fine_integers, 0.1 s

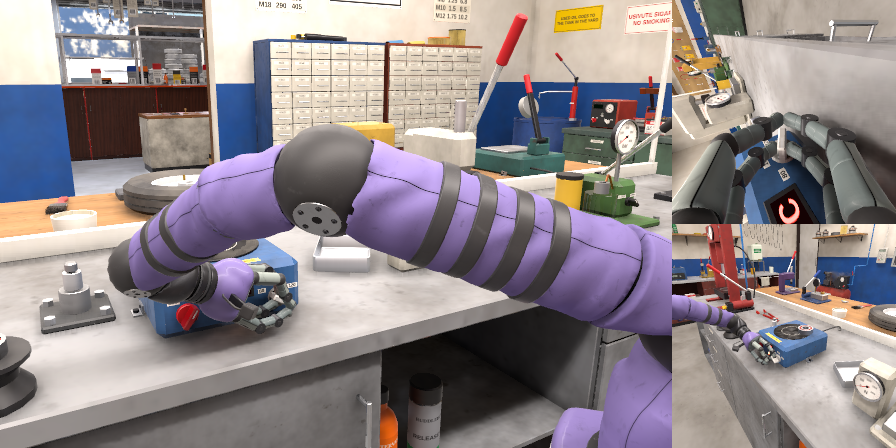R 570 -207 43, -43 -77 -46, 34 33 -88, 0, tips 18 -7 146, 18 7 146, -18 9 146, -18 -13 148. Camera 259 547 391, 27 -93 -26, -96 -28 0
57026,-20729,4347,-8021,-24037,15093,0,1842,-669,14597,1842,683,14582,-1842,875,14635,-1842,-1347,14813

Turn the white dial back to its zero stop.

56952,-20751,4310,-7981,-24058,15036,1709,1842,-1869,14597,1842,1883,14582,-1842,1875,14635,-1842,-1847,14613
